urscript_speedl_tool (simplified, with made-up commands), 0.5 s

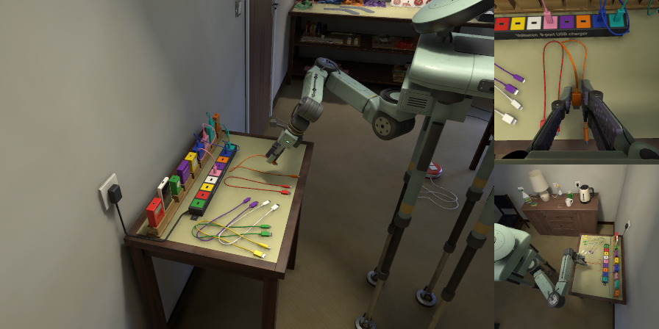R 90 779 1129, -48 87 13, 28 2 96, 16. Base. Camera 872, 0 58 81, 100 0 0

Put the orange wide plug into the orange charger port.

speedl(in_tool([0.114, 0.017, 0.018, 0.02, 0.70, -0.02]), a=5)
rq_move(255)
set_base([0.000, 0.000, 0.000])
